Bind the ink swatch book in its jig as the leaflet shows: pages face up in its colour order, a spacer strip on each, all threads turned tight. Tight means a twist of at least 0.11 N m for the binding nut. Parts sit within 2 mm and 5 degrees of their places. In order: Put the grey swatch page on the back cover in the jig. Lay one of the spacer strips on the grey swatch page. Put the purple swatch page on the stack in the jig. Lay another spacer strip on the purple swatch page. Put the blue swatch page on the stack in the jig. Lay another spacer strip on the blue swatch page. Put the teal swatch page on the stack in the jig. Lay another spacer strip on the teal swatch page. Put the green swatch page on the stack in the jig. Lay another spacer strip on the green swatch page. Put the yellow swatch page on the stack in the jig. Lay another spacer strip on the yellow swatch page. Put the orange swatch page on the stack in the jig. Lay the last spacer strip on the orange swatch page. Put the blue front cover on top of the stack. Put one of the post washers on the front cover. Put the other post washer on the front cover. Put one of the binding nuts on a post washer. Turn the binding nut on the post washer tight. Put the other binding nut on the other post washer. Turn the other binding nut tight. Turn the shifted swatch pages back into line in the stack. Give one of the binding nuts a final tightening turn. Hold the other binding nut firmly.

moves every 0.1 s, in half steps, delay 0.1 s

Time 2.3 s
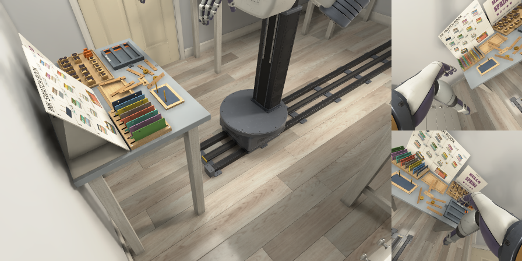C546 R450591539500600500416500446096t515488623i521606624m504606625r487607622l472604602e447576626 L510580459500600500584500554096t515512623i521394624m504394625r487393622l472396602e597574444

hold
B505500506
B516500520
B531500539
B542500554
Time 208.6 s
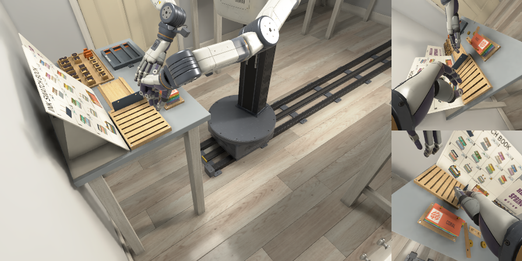C546 R456639463507600495418503443000t554589586i518605624m504600626r484612618l463606601e435561549 L458628410468594492553511416013t515467624i524439625m506439626r490460566l479461560e540595447

Rt469456497i499449502m502444453r506429453l515433466
Rt476471494i501472495m502483469r504470452l504465457
Rt486484494i500490497r501495476l504491475
Rt496496497i501493498m500499494l503499493
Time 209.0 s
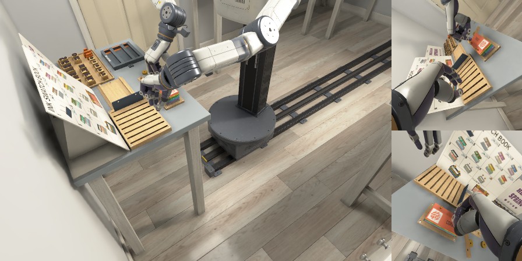C546 R456639463507600495418503443000t524547582i517550625m506544579r490540568l476539564e435561549 L458628410468594492553511416013t515467624i524439625m506439626r490460566l479461560e540595447

R498500505501498502500t497497498m500500495l501500496
R485502540502484504500i500498500
R469504576502466505500i499500500l501501497
R457506599502456505500e447486610
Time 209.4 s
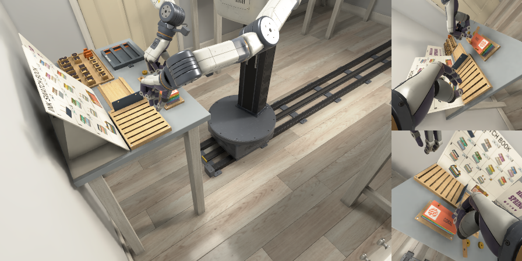C546 R453639470505600497425501434000t521544580i517547624m506544575r490540566l477539560e431560557 L458628410468594492553511416013t515467624i524439625m506439626r490460566l479461560e540595447

R457508603502454505500e453488618
R461510599505456506500e461496617
R465518588505462506500e469506606
R474536560502474504500e480518568
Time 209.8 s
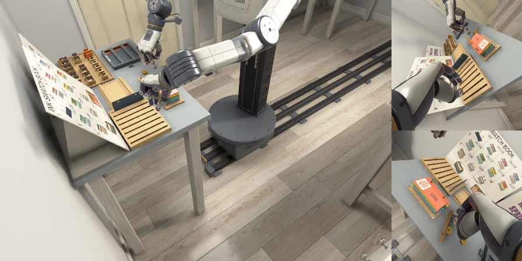C546 R444641490500600500448500415000t521544580i517548624m506544575r490540566l478539560e422559580 L458628410468594492553511416013t515467624i524439625m506439626r490460566l479461560e540595447

R487548530501486502500
R496538511
hold
hold
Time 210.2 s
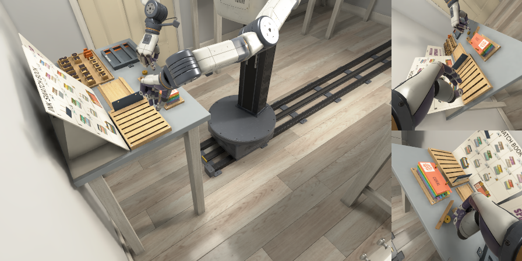C546 R442648494500600500453500412000t521544580i517548624m506544575r490540566l478539560e420563583 L458628410468594492553511416013t515467624i524439625m506439626r490460566l479461560e540595447

hold
R500516500
R501534497
R502540499
